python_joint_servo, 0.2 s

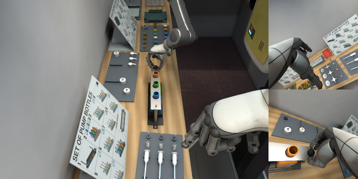R joints 74 52 -116 133 26 -87 144, 504 -191 992, 0 0 -100, 88 -48 0, 33, tips 14 26 134, 26 75 136, 7 75 135, -11 43 72. L joints -12 83 54 126 91 -96 28, 414 538 1389, 0 0 -100, -100 0 0, 74, tips 9 10 133, 16 -112 134, 6 -47 80, -11 -44 72. Torso joints 902. Base. Camera 550 769 1760, 6 -71 -70, -100 -4 -4
right.servo_j([1.299, 0.908, -2.027, 2.316, 0.449, -1.521, 2.511])
right.gripper.move(0.033)
right.move_thumb(0.014, 0.026, 0.134)
right.move_index(0.026, 0.075, 0.136)
right.move_middle(0.007, 0.075, 0.135)
right.move_ring(-0.011, 0.043, 0.072)
left.servo_j([-0.214, 1.444, 0.943, 2.206, 1.593, -1.669, 0.493])
left.gripper.move(0.074)
left.move_thumb(0.009, 0.010, 0.133)
left.move_index(0.016, -0.112, 0.134)
left.move_middle(0.006, -0.047, 0.080)
left.move_ring(-0.011, -0.044, 0.072)
torso.move(0.902)
base.move(0.000, 0.000, 0.000)

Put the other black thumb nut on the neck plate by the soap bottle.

right.servo_j([1.317, 0.919, -2.013, 2.330, 0.471, -1.522, 2.496])
right.gripper.move(0.037)
right.move_thumb(0.014, 0.023, 0.135)
right.move_index(0.026, 0.078, 0.136)
right.move_middle(0.007, 0.077, 0.136)
right.move_ring(-0.011, 0.043, 0.071)
left.move_index(0.017, -0.113, 0.135)
left.move_middle(0.006, -0.047, 0.081)
